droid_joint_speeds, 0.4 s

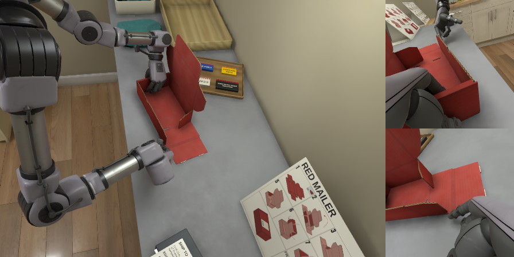R joints -22 22 107 58 -61 37, 314 -220 50, -18 84 -50, 83 -15 -54, 72, tips 15 -12 123, 26 105 125, 5 44 74, -11 40 66, -27 38 60. L joints 36 -9 38 28 -93 -86, 462 85 19, -33 6 -94, 11 99 3, 4, tips 16 -31 124, 21 -50 125, 5 -51 123, -11 -51 118, -29 -50 110. Torso joints 678. Base. Camera 27 -720 986, 41 44 -80, 83 -55 12

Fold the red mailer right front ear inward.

[0.19, -0.24, -0.06, -0.20, -0.26, 0.01, 0.25, 0.000, 0.000, 0.000, 0.000, 0.000, 0.000, 0.000, 0.000, 0.000, 0.000, 0.000, 0.000, 0.000, 0.000, 0.000, 0.00, 0.00, 0.00, 0.00, 0.00, 0.00, 1.00, 0.000, 0.000, 0.000, 0.000, 0.000, 0.000, 0.000, 0.000, 0.000, 0.000, 0.000, 0.000, 0.000, 0.000, 0.000, 0.000, 0.000, 0.000, 0.000]
